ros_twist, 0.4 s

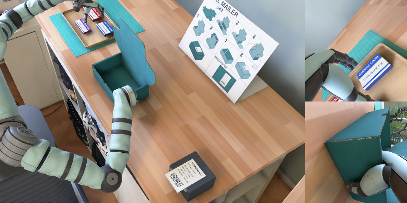R 543 -109 21, 54 -4 -84, 4 100 -2, 5, tips 11 31 104, 17 48 104, 3 49 105. L 595 384 93, 0 0 -100, -100 0 0, 75, tips 12 5 104, 18 -83 105, 3 -83 106. Base. Camera 143 -912 1108, 33 54 -78, 86 -52 0

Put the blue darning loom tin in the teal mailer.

right_twist: {linear: {x: 0.000, y: -0.001, z: 0.000}, angular: {x: 0.00, y: 0.00, z: 0.00}}
right_gripper: {position: 0.000}
right_thumb: {thumb_x: 0.000, thumb_y: 0.000, thumb_z: 0.000}
right_index: {index_x: 0.000, index_y: 0.000, index_z: 0.000}
right_middle: {middle_x: 0.000, middle_y: 0.000, middle_z: 0.000}
left_twist: {linear: {x: 0.105, y: -0.028, z: -0.084}, angular: {x: 0.00, y: 0.00, z: 0.00}}
left_gripper: {position: 0.076}
left_thumb: {thumb_x: 0.000, thumb_y: 0.000, thumb_z: 0.000}
left_index: {index_x: 0.000, index_y: 0.000, index_z: 0.000}
left_middle: {middle_x: 0.000, middle_y: 0.000, middle_z: 0.000}
cmd_vel: {linear: {x: 0.000, y: 0.000}, angular: {z: 0.000}}
